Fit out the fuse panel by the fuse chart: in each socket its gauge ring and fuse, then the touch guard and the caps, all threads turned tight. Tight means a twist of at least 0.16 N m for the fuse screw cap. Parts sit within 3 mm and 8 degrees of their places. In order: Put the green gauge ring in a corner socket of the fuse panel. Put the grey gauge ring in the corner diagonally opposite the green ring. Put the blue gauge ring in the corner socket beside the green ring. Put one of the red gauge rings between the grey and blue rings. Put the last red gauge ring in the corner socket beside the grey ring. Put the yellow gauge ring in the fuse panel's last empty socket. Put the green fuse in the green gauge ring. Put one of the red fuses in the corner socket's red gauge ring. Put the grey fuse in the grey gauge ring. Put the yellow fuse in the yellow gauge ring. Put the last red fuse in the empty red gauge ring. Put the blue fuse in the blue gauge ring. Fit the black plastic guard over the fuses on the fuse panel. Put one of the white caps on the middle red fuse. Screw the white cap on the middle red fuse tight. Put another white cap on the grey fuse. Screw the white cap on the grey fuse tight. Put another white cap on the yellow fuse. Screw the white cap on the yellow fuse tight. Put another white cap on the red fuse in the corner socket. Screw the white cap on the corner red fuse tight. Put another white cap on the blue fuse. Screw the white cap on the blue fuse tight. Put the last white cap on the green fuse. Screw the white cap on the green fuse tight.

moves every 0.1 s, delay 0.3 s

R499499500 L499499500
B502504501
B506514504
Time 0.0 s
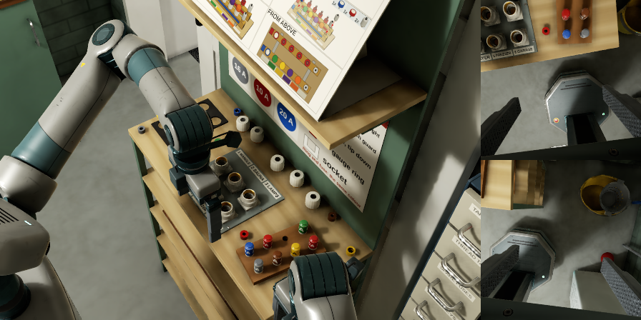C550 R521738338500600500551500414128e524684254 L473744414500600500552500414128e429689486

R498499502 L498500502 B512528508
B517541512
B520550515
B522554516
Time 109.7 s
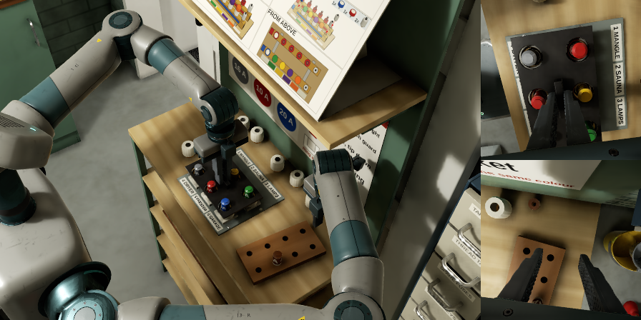C550 R546781425507600505554500416056e538712337 L484787471500600500584500554011e423714530

hold
L499500500
L499501499
L499504500
L499507500
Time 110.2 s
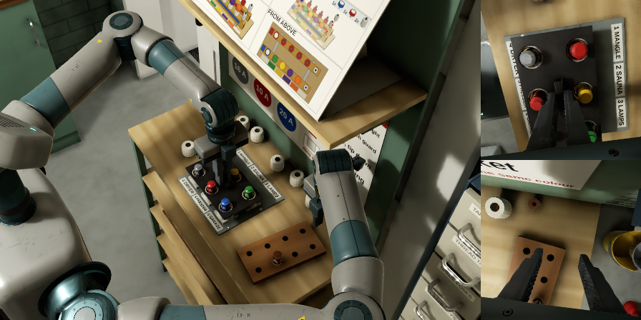C550 R546781425507600505554500416056e538712337 L484787471500600500584500554011e423714530

L498506500
hold
L499500500
hold
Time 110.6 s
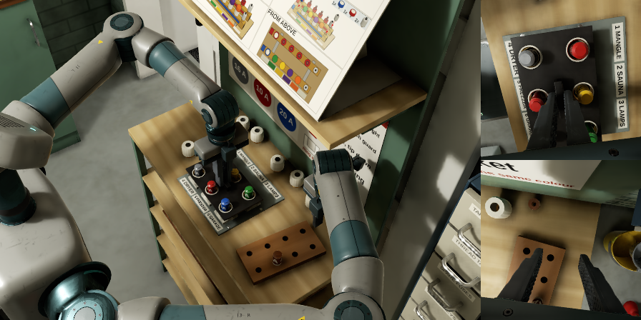C550 R546781425507600505554500416056e538712337 L484789471500600500584500554011e423716530

hold
L499499500500500500510
L499499500500500500507
hold
hold
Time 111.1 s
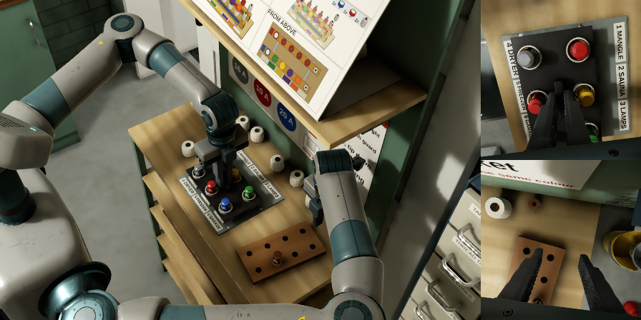C550 R546781425507600505554500416056e538712337 L484790471500600500584500554011e423716530

L498496500
L498489500
L498481500
L499475500
L499478500
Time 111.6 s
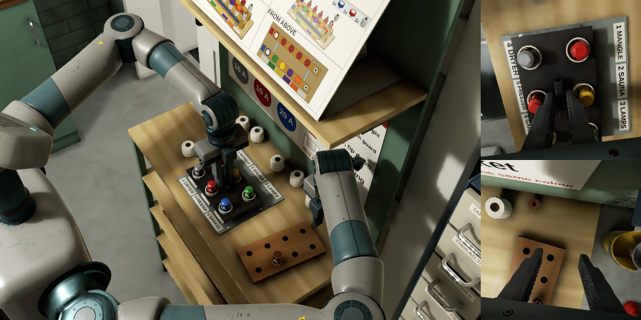C550 R546781425507600505554500416056e538712337 L484790471500600500584500554018e423716530

L499485500
hold
hold
hold
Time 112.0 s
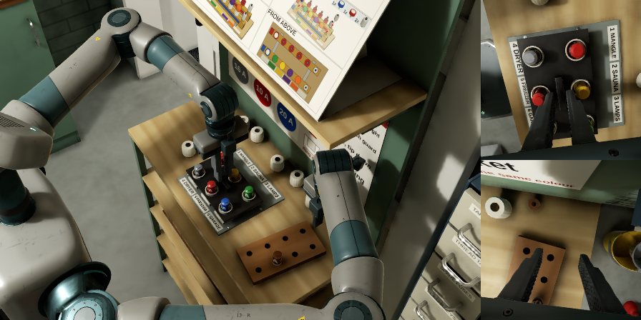C550 R546781425507600505554500416056e538712337 L484782471500600500584500554018e423712530

L499499500500500500538
hold
hold
hold
L500499500500501499500
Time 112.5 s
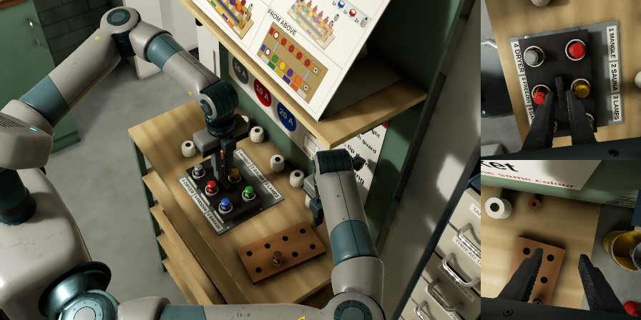C550 R546781425507600505554500416056e538712337 L484781471500600500584500554035e423711530

L507497504500510499500
L516494510500522499500
L528493517501537499500
L537495522502547499500
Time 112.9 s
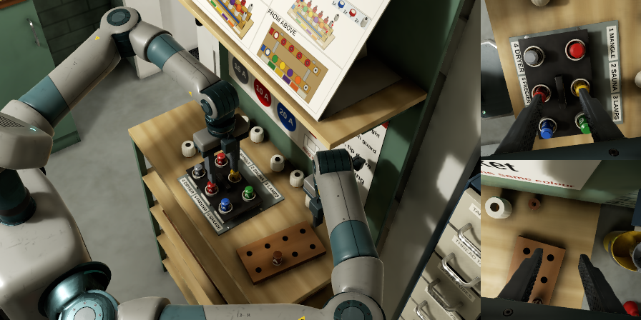C550 R546781425507600505554500416056e538712337 L484781471500600500584500554056e423711530

L543497524502553499500e516505489
L545498526502555499500
L546499526502555499500
L545501526503555498500
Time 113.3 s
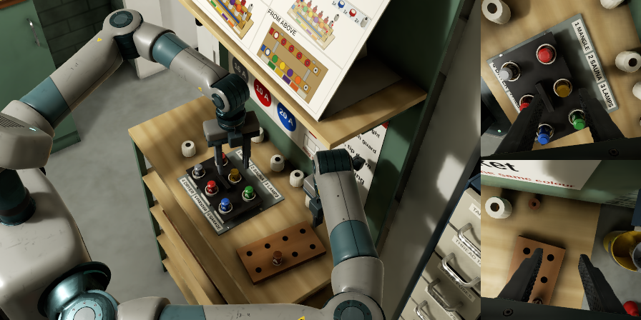C550 R546781425507600505554500416056e538712337 L494780477501600501599499512056e426713527

L543504524503553498500
L538512522503549498500
L531518518503542499500
L520521512503528499500
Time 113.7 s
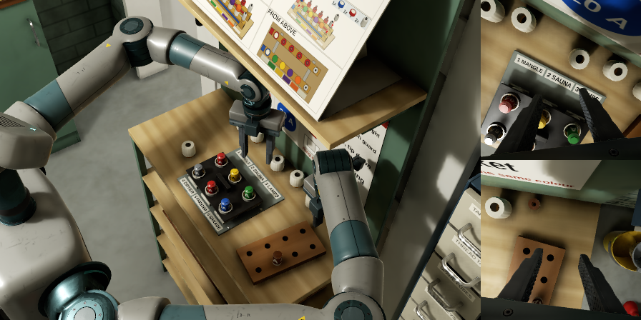C550 R546781425507600505554500416056e538712337 L508780485502600501590499457056e431714524

L510517507
L503510502
hold
L498501500500500499500
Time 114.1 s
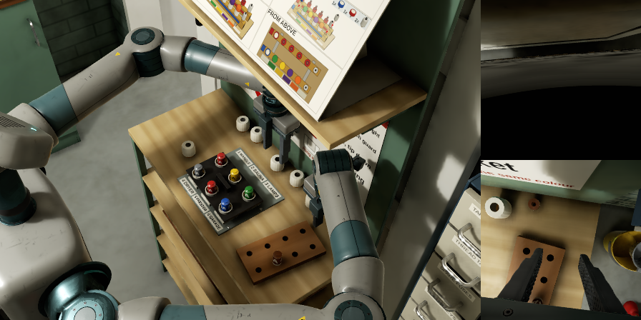C550 R546781425507600505554500416056e538712337 L520785491503600502557500418056e437719519

hold
hold
hold
L499510500
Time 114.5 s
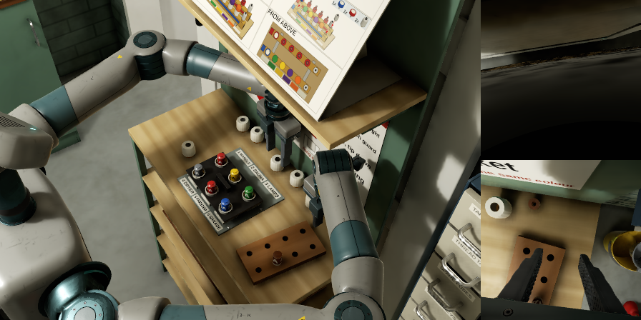C550 R546781425507600505554500416056e538712337 L521788492504600503554500416056e437720519

L499520500
L498524500
L499519500
L499510500
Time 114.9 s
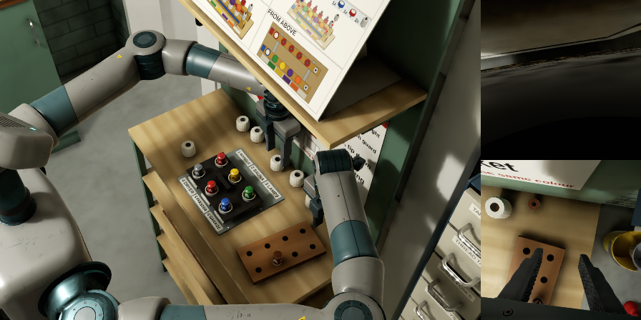C550 R546781425507600505554500416056e538712337 L521790492505600503554500416056e437722519

hold
hold
L498499500
hold
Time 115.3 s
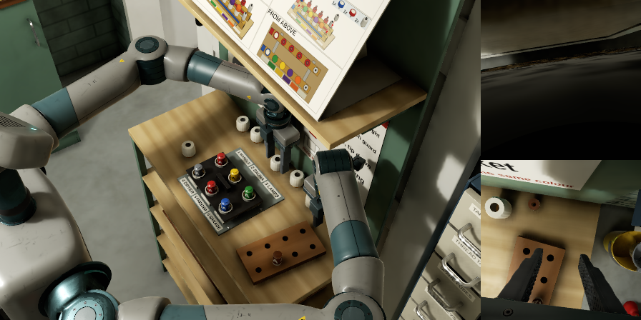C550 R546781425507600505554500416056e538712337 L521796492504600503554500416056e438725519

hold
L499499500500500500460
L499499500500500500460
L499499500500500500460
L498499500500500500490
L498494500500500500490
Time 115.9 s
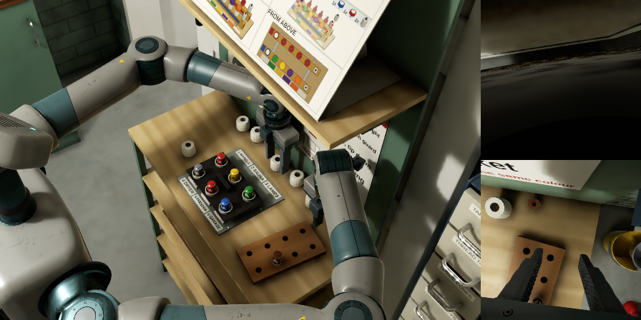C550 R546781425507600505554500416056e538712337 L521796492505600503554500416042e437725519

L498485500500500500490
L497473499500498500500
L495462498500496500500
L493459497499483500500
L491463496497463499500
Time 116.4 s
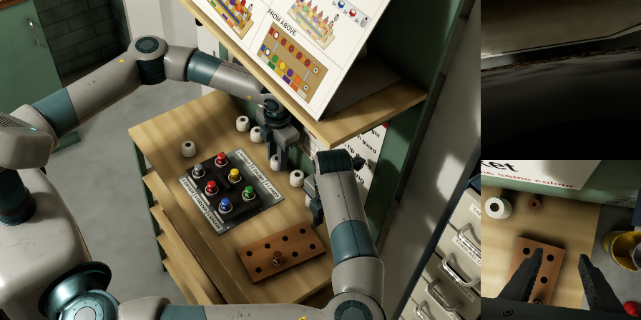C550 R546781425507600505554500416056e538712337 L521794492504600503554500416037e437723519

L489470495496446499500e497482501
L487475493496437499500e495482502
L484479492496435500500
L481482490496435500500
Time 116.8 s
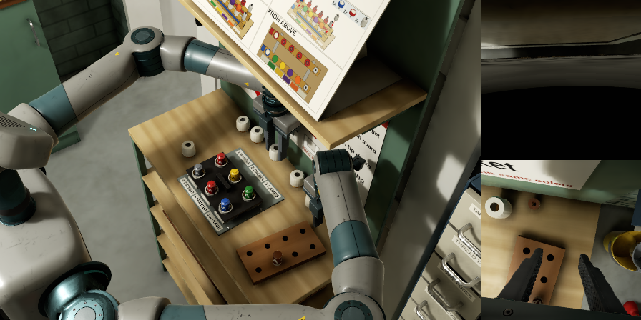C550 R546781425507600505554500416056e538712337 L519781491504600503575498433037e436716520

L479487489496436500500
L478491488497436500500
L477495488497436500500
L476497487496436500500
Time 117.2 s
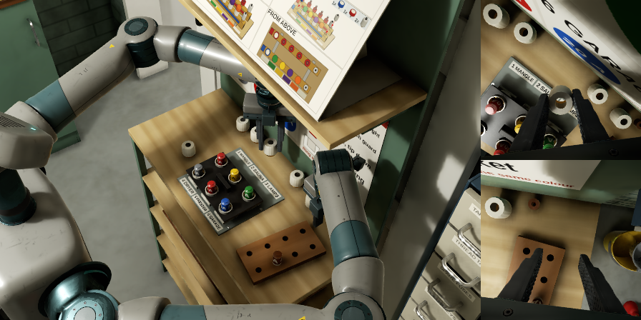C550 R546781425507600505554500416056e538712337 L515775488503600501600497494037e434711521

L476498487496436501500
L475499487496436501500e490491506
L475499487497437502500
L476499487497437502500
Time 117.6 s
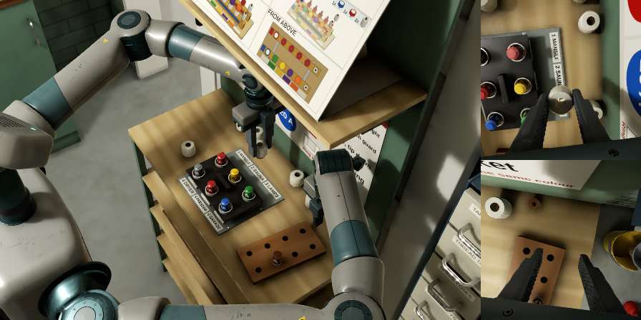C550 R546781425507600505554500416056e538712337 L507773484503600500570498572037e429708525

L476499487497437502500
L476499487497436502500
L476499487497436502500
L476499487498436502500
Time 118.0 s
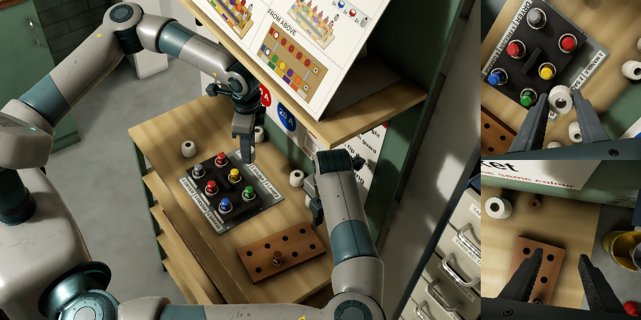C550 R546781425507600505554500416056e538712337 L499773479502600498502502600037e425704527

L476499487498436503500e491486502
L476499486498436503500e491486502
L476499486497435503500e491484501
L475499486497438503500
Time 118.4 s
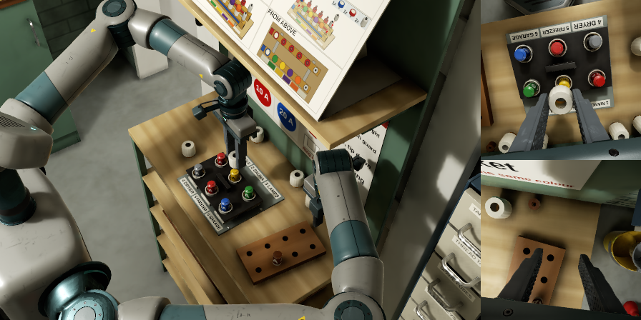C550 R546781425507600505554500416056e538712337 L491773475502600497433504574037e421700528

L475499487498443503500
L477499487498460503500
L479500489499478502500
L485500492
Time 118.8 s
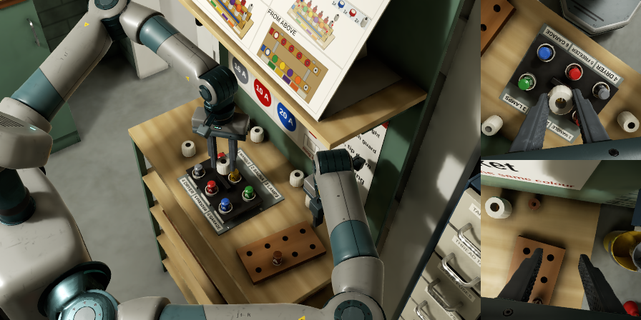C550 R546781425507600505554500416056e538712337 L483773470502600495400502508037e417694529

hold
hold
hold
hold
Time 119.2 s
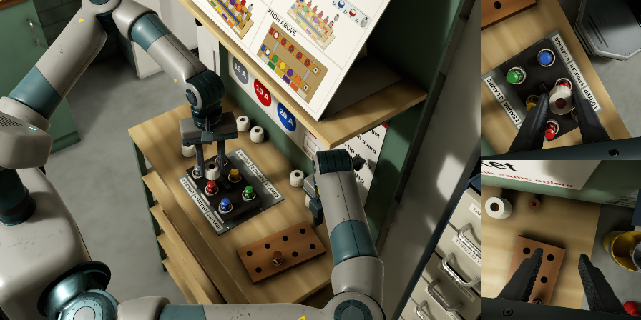C550 R546781425507600505554500416056e538712337 L477773467501600495402500481037e416692529

L499507500
L498514500
L498520500
L498522500
L499522500
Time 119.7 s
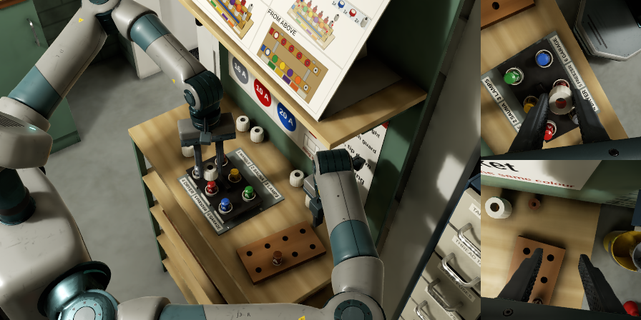C550 R546781425507600505554500416056e538712337 L476773467501600495402500480037e416693529

L499521500
L499517500
L499513499500504499500
L499507499500523499500
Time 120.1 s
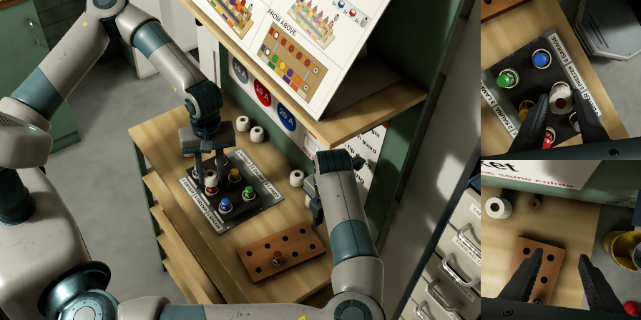C550 R546781425507600505554500416056e538712337 L476781467501600495402500481037e417697530

L499503500500545500500e505509499
L498501500500562500500
L498501500500568500500
L498501500500570500500
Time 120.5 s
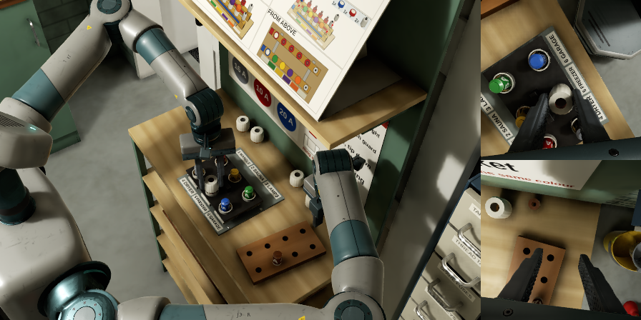C550 R546781425507600505554500416056e538712337 L476786467501600495401500488037e418701530

L498501500500571500500
L498501500501571500500e509511497
L498501501500571500500
L499501501500571500500
